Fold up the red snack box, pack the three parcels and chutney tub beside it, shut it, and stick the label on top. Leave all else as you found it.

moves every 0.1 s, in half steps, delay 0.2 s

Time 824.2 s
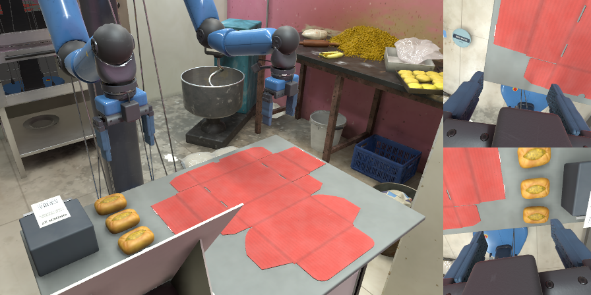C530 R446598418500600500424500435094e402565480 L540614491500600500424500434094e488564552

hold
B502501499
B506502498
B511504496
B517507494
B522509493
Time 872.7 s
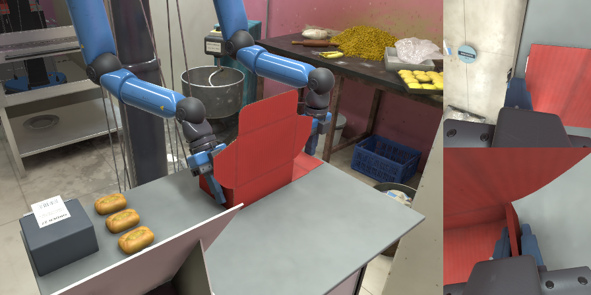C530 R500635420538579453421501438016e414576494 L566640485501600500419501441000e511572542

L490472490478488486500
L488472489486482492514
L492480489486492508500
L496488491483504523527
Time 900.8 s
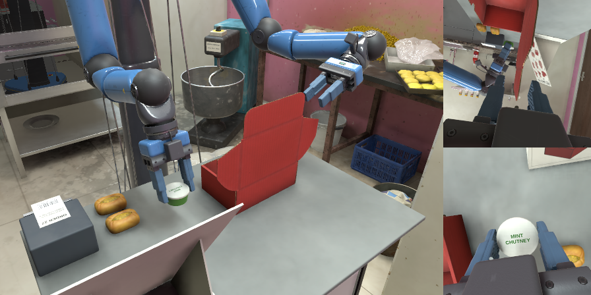C530 R475616403519595475421500439056e418573480 L553581451429542444562500421036e532560532

R593496567
R598496559
R596496553
R580496546
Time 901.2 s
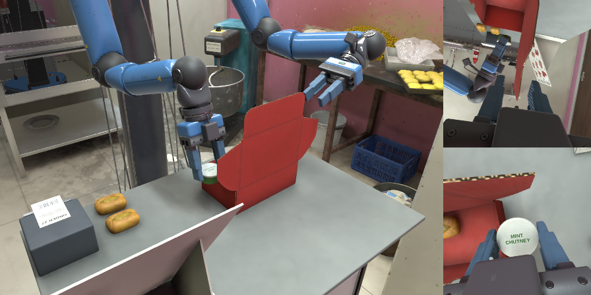C530 R494614420519595476421500439056e422574485 L553581451429543444562500421036e532560532

R561496538
R534498521
R511498506
hold
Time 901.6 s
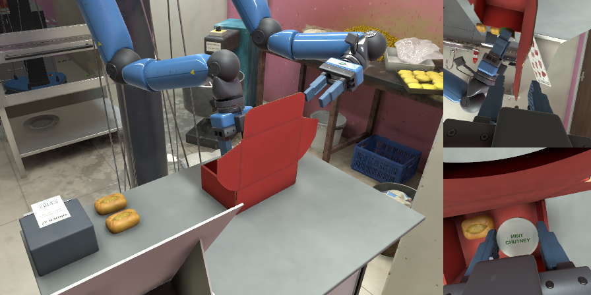C530 R509614428519595476421500439056e431571484 L553581450429542444562500421036e532560532

hold
hold
hold
R503534499
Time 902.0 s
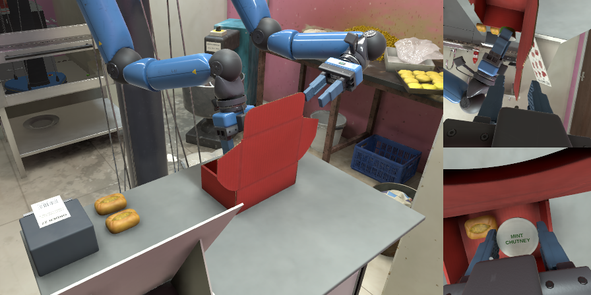C530 R511614429519595476421500438056e432571484 L553581450429543444562500421036e532560533

R504568497
R502580496
R502574496
R502562496
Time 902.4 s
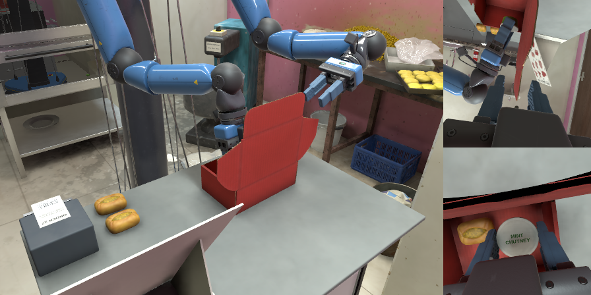C530 R511624429519595476421500438056e432571484 L553581451429542444562500421036e532560533

R502546496498500499510
R503524499498500499508
hold
R499498502
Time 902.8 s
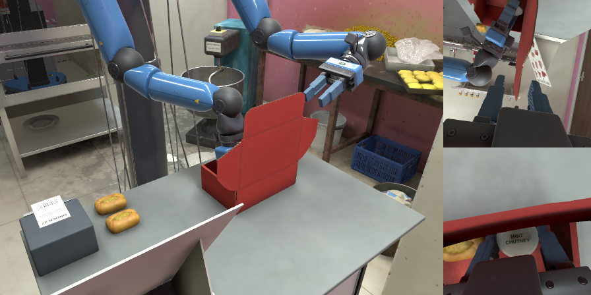C530 R512636428519595475421500438056e433570484 L553581450429543444562500421036e532560533

hold
hold
hold
R501464503
R501426507
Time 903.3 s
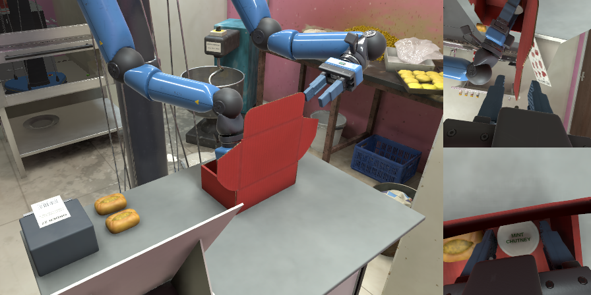C530 R512636428519595475421500438064e433570484 L553581451429543444562500421036e532560533

R492400510502502501500
R477396504505504503512
R441428479508506507500
R407468453513510509522
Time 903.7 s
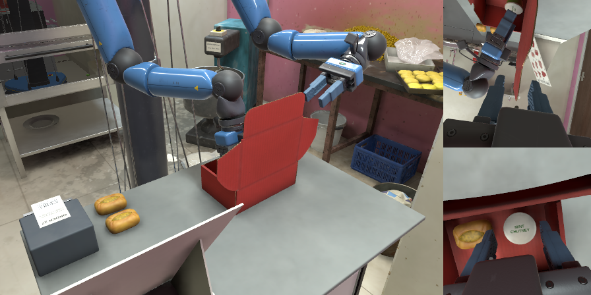C530 R511623429519595476421500439064e432571485 L553581450429542444562500421036e532560532

R389490441517512511500
R384498441517512511509
R383510451511508509500
R382518462506504506500
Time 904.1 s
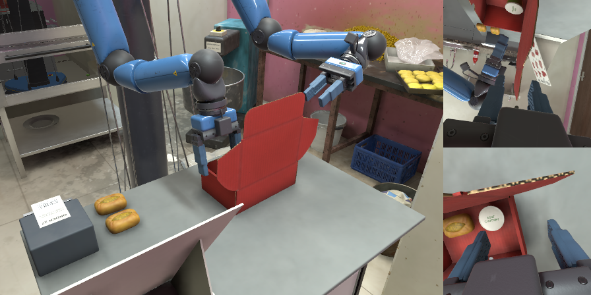C530 R494613421512598483417501444086e427572482 L553581451429542444562500421036e532560533

R381524471
R380528477
R382530478
R390528476499502502500
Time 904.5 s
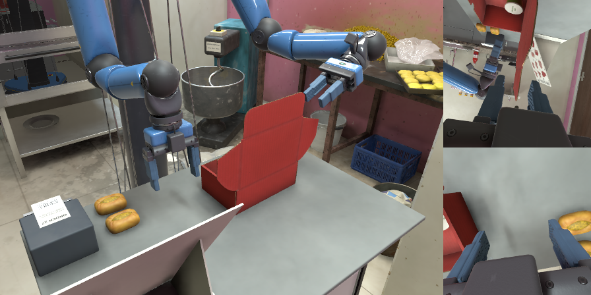C530 R469616412508599488415501447088e417574482 L553581450429542444562500421036e532560532

R404526479
R425520483
R457510490
hold
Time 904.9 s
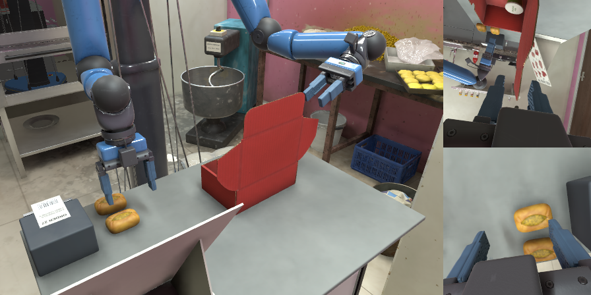C530 R445622408508599488415501448088e409576487 L553581451429542444562500421036e532560533

hold
hold
R505536496
R508568490
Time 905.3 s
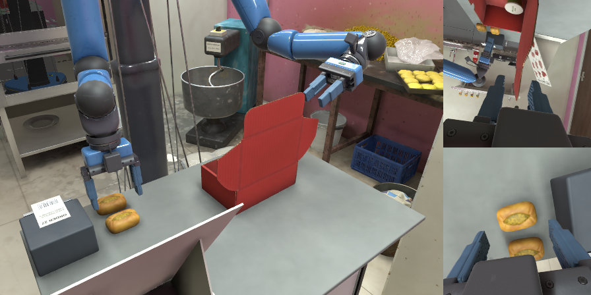C530 R439624406508599488415500448088e408576488 L553581450429542444562500421036e532560533

R506568489
R505550491500500500477
R502528496
R500510500
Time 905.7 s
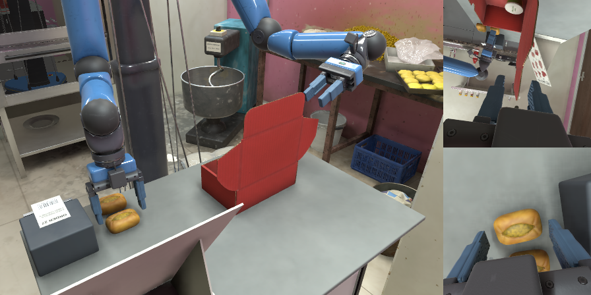C530 R440635405507599488415500448088e409576487 L553581450429543444562500421036e532560533

hold
hold
hold
hold
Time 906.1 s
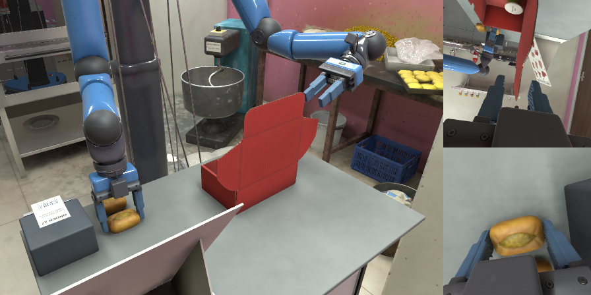C530 R441639404507599488415500448073e409576486 L553581450429543444562500421036e532560532

hold
R498468504500500500494
R498434508
R512412516500498500500
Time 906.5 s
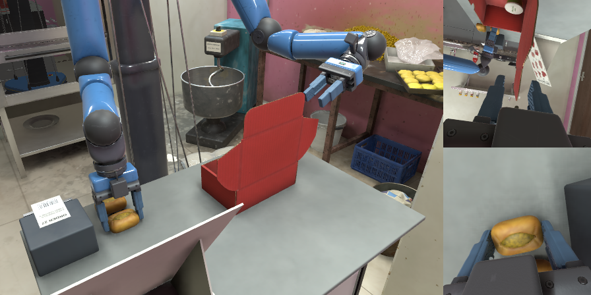C530 R441639404507599488415500448070e409576486 L553581450429543444562500421036e532560533

R534410526500496500500
R569434536500492500500
R600466542502490501500
R615482543502488501500
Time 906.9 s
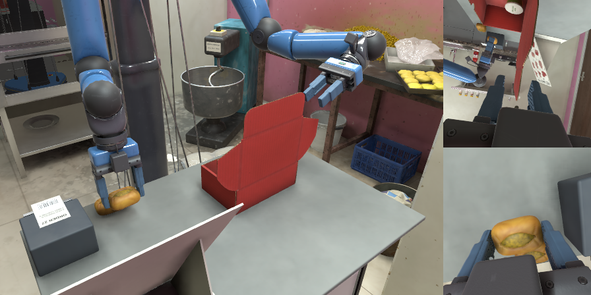C530 R442624407508599488415500447069e409576488 L553581450429543444562500421036e532560532

R618486547501488498500
R613490556501492498500
R606492565501496498500
R601496574
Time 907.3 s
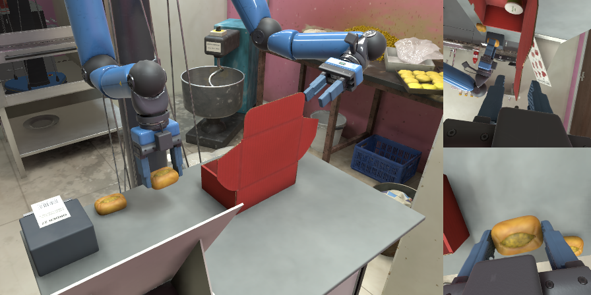C530 R467616417508599489420499440069e415575486 L553581450429543444562500421036e532560532

R600498580
R599500582
R598500579
R595500576
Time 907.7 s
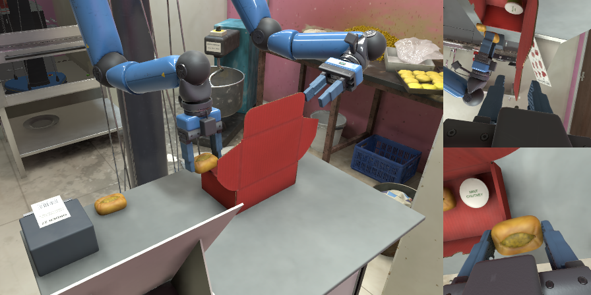C530 R487615430508599489421500439069e423574486 L553581450429543444562500421036e532560532

R592500574
R579500564
R562500553
R534498530
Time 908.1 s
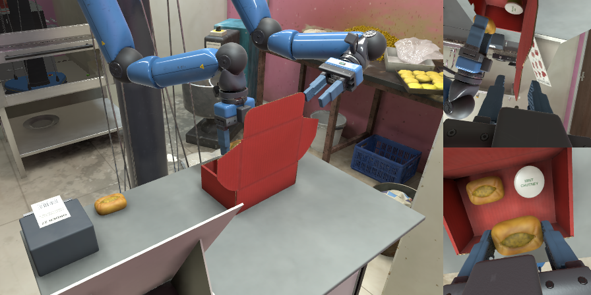C530 R510615448508599489421500439069e434571488 L553581450429543444562500421036e532560532

R510498510
hold
hold
hold
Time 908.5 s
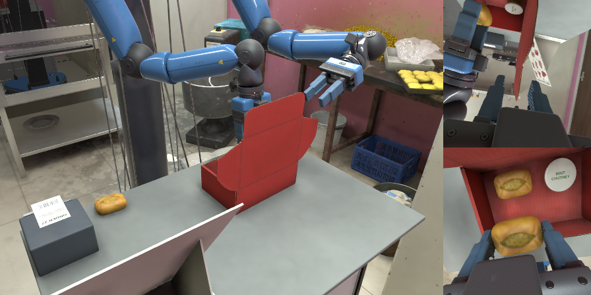C530 R519615456509599489421500439069e439569489 L553581451429542444562500421036e532560533

hold
R503534499
R504570497
R505580496
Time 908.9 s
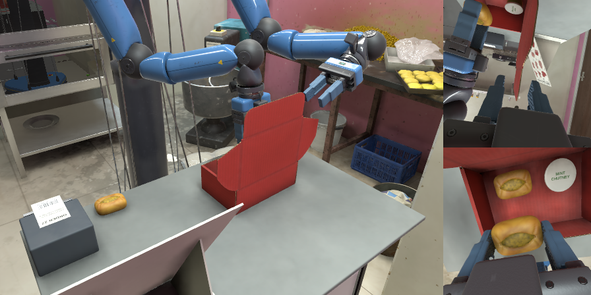C530 R519615455509599489421500439069e439569489 L553581450429543444562500421036e532560532

R505574496
R505560496
R502546496498500499510
R501524498498500499508
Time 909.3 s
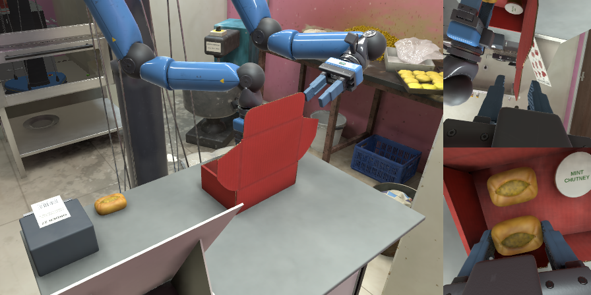C530 R520631455508599489421500439069e440568488 L553581450429543444562500421036e532560533

hold
hold
R499500502
hold
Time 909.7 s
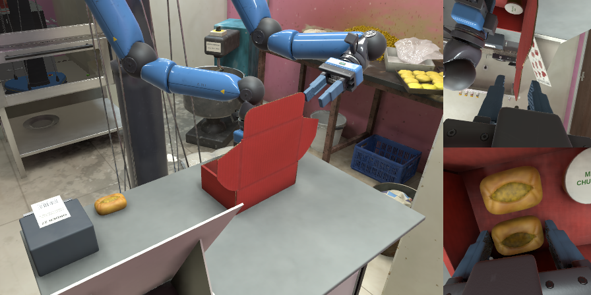C530 R520638454509599489421500439079e441568488 L553581450429543444562500421036e532560532

hold
hold
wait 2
R496466500
R493432501
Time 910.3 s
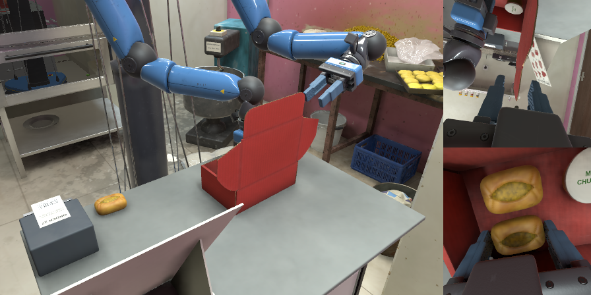C530 R520638454509599489421500439077e441568488 L553581450429542444562500421036e532560533

R488408500
R480400496502500501503
R460422469502504501500
R439454437500510500505
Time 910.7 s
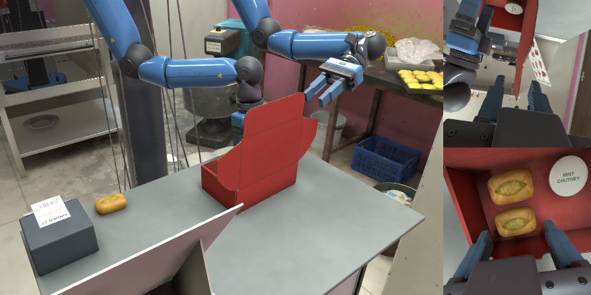C530 R519625454509599489421500439077e439569489 L553581450429542444562500421036e532560533

R426480418500512500500
R423492412501512503503
R421498411501512503500
R423496412500512500500
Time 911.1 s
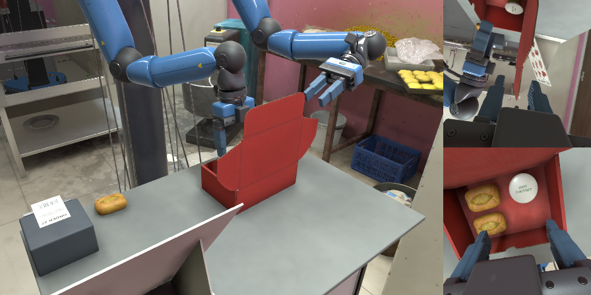C530 R505613440509599489417501444085e433571486 L553581451429542444562500421036e532560533

R421496415498512499500
R419498423499512502503
R407506449499510502500
R394514476
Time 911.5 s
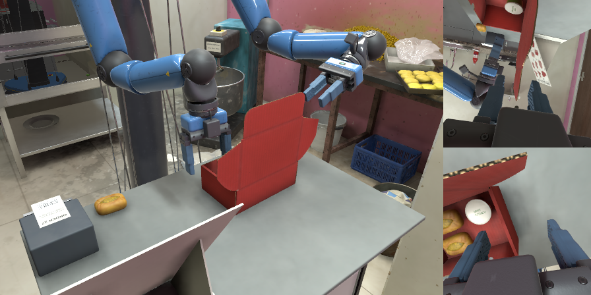C530 R488613421508599488412501452088e426572482 L553581450429542444562500421036e532560532

R386522499
R387522511
R388522513
R390522513
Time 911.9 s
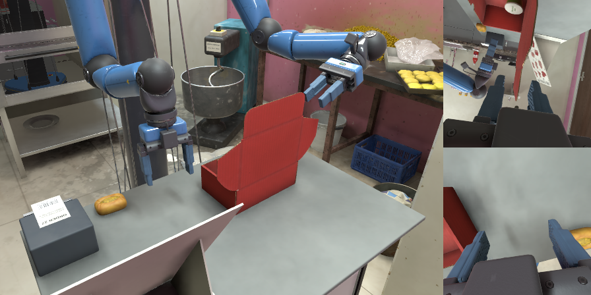C530 R465616417507599488411501455088e416575486 L553581450429542444562500421036e532560533

R393522512
R397522512
R413520509
R432514508
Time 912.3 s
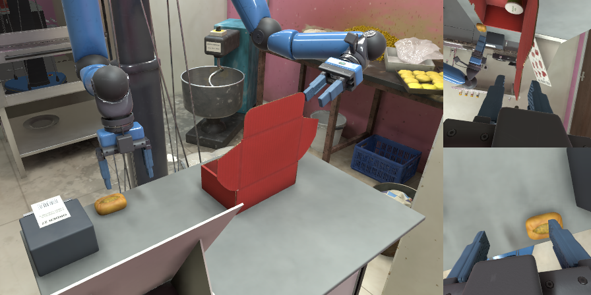C530 R443620420507599488411501454088e405577498 L553581451429542444562500421036e532560533

R461508504
hold
R500500500
hold
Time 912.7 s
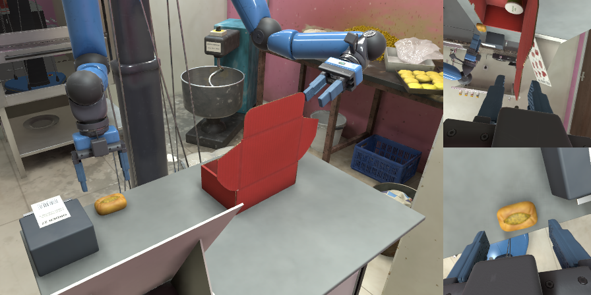C530 R428624422507599488411501455088e402577505 L553581451429542444562500421036e532560533

R501506498
R503534495
R506562489
R506564489
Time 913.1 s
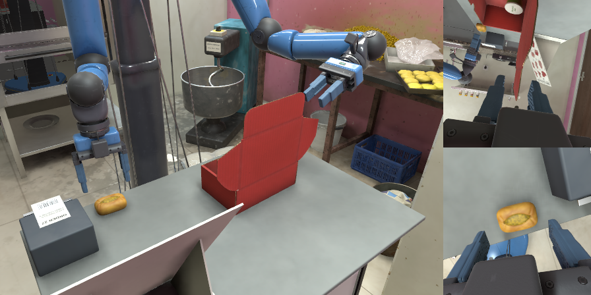C530 R429625421507599487411500455088e402577505 L553581450429542444562500421036e532560533

R504550493500500500478
R502530496
hold
R500500500
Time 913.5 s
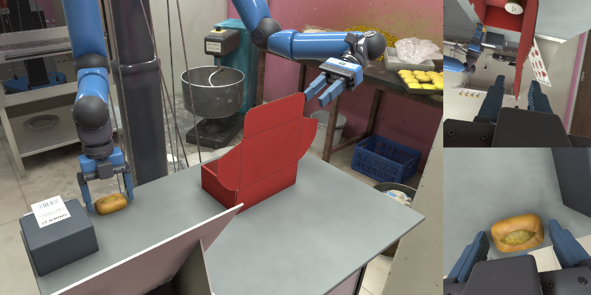C530 R430638419507599488411500455088e403577503 L553581450429543444562500421036e532560533

hold
R500500500
R500500500
hold
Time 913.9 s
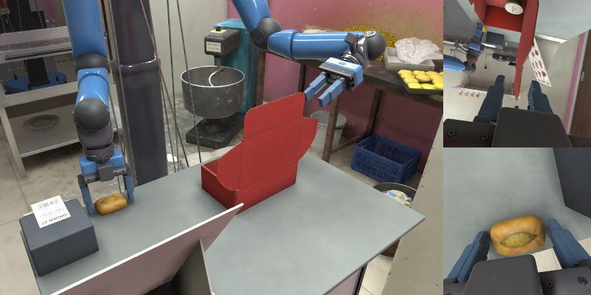C530 R430639419507599488411500455084e403577503 L553581451429542444562500421036e532560532

hold
hold
hold
R498468504500500500494
R498434508
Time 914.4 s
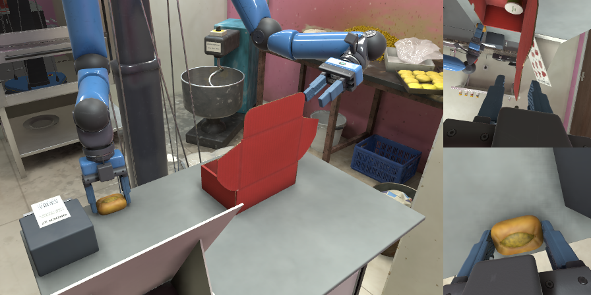C530 R430639419507599488411500455070e403577503 L553581450429543444562500421036e532560533

R513412509500498500500
R539412508500494500500
R577438501500490500500
R609470496502486501500
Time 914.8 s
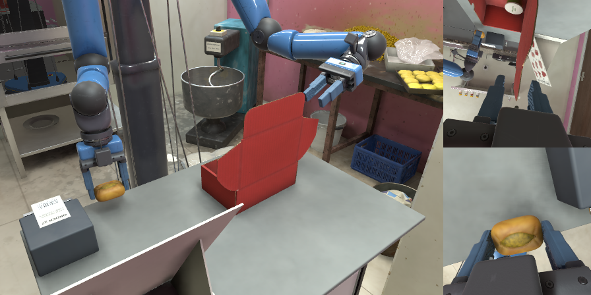C530 R431626420507599487411500454069e402577504 L553581450429543444562500421036e532560532

R624484495502484501500
R626488494501486498500
R625488501501486498500
R623488513501486498500
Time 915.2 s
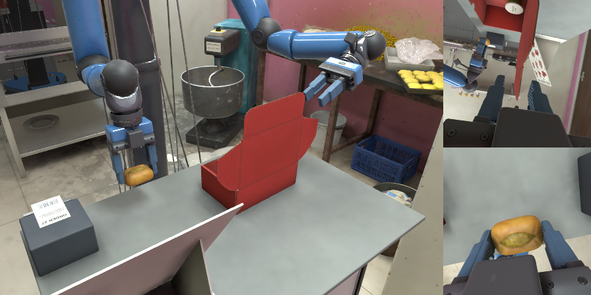C530 R452617420507599488416499446069e408577494 L553581451429543444562500421036e532560533

R615492541
R606496565
R595498576
R589500574501498498500
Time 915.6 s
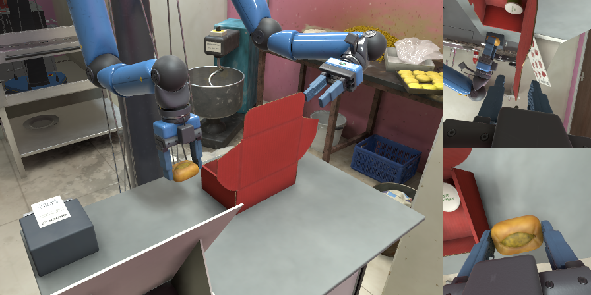C530 R475615421508599489421500439069e419574486 L553581450429543444562500421036e532560532

R579500564
R561500552
R534500530
R510500510
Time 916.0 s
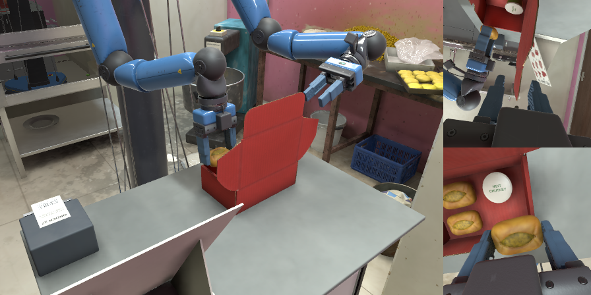C530 R498615439508599489421500438069e426573487 L553581451429543444562500421036e532560533

hold
hold
hold
R503534499
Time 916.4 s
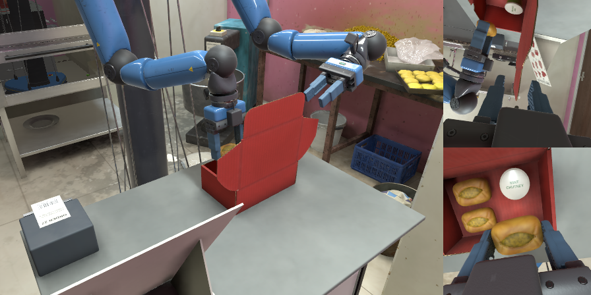C530 R502615442509599489421501438069e429572487 L553581450429542444562500421036e532560533

R506568497
R506580494
R505574496498500499500
R504562497
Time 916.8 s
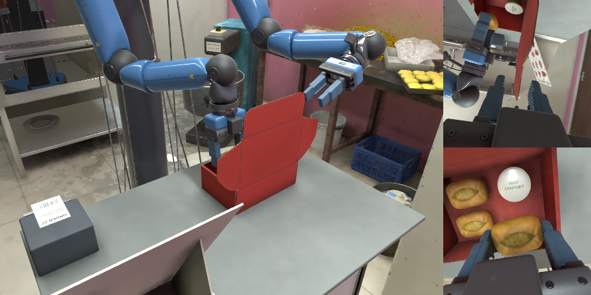C530 R503623442508599490421500438069e428572487 L553581451429543444562500421036e532560532

R503546499500500500510
R501524498500500500508
hold
hold
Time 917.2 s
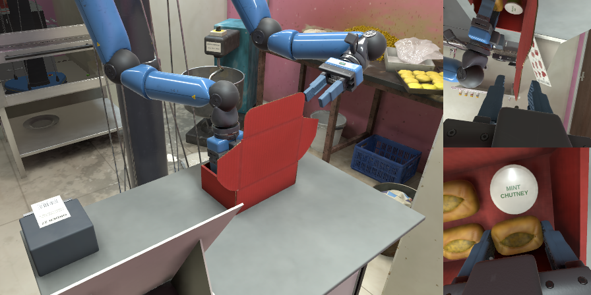C530 R503637441508599489421500438069e429572487 L553581450429543444562500421036e532560532

hold
hold
hold
hold
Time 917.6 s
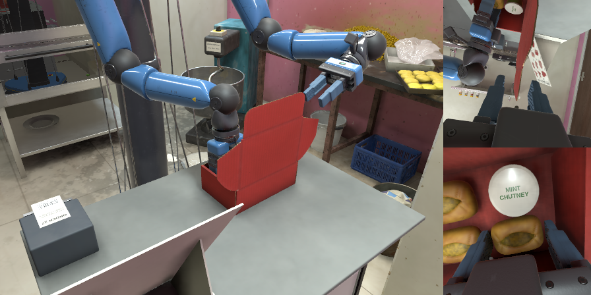C530 R504638441508599489421500438077e429572487 L553581451429542444562500421036e532560533

R500466504500500500490
R501428507500500500476
R501400510
R497392510502500496490
R487420491512500482490
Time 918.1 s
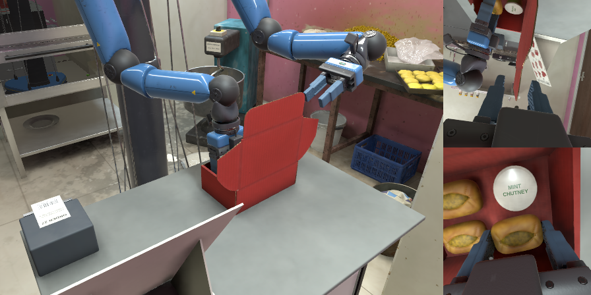C530 R504630442509599489421500438070e429572487 L553581450429542444562500421036e532560533

R475458466521502466490
R468482450528502458490
R465490447530502455490
R465494447529502452500
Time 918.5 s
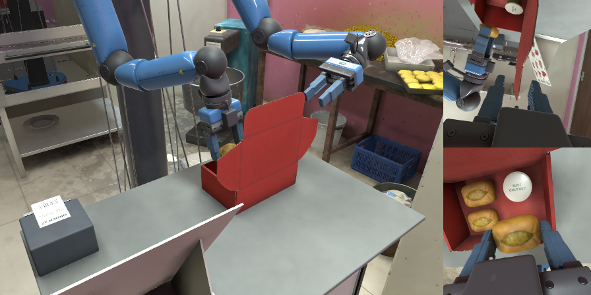C530 R501613439522597497422516440066e424573487 L553581451429542444562500421036e532560533

R468500450525502454500
R480528471515502474500
R494554490505502491500
R502556501
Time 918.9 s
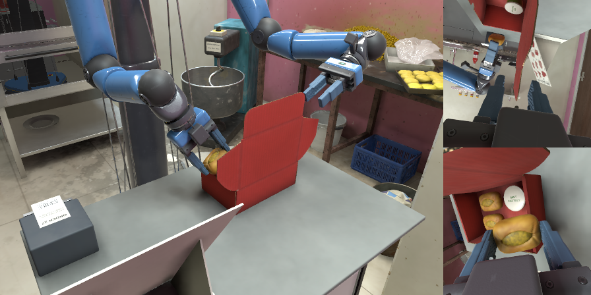C530 R494612429551585514432550447065e416574483 L553581450429543444562500421036e532560532

R501542503
R498528504
hold
R500524504
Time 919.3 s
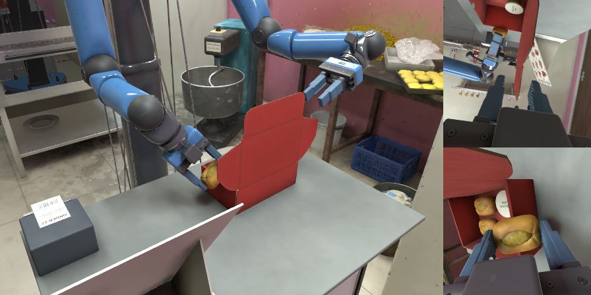C530 R493621426559579517436559450065e415574483 L553581451429542444562500421036e532560532

hold
hold
hold
R500478504498498504507
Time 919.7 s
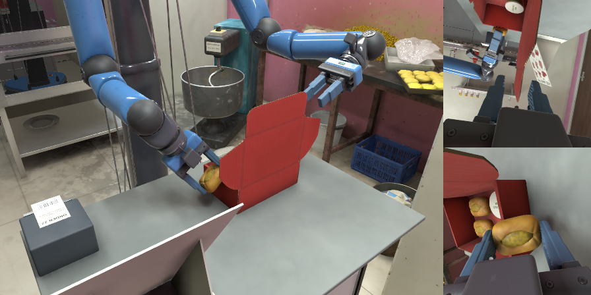C530 R492623426559579517436559450064e415575483 L553581450429543444562500421036e532560533

R498456508499498506500
R509456516491500516500
R522472530483500527500
R529484539479498534500
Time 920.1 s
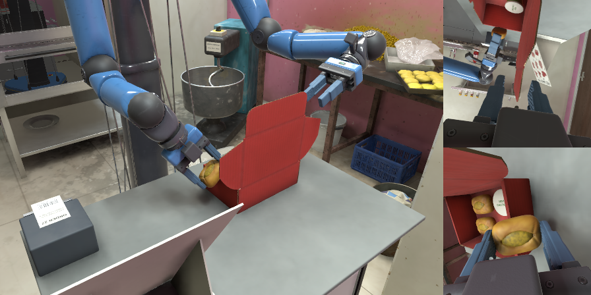C530 R492619427557580517435557449065e415575484 L553581451429543444562500421036e532560533

R531492540479498534500
R531494540479498534505
R529496539479500534500
R528496536481500535500
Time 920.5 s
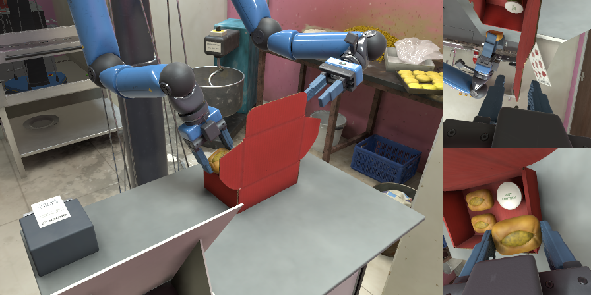C530 R498615434536593505425532442066e420574486 L553581451429543444562500421036e532560532

R526494532483498532500
R516494520489498517500
R504498509497500505500
hold
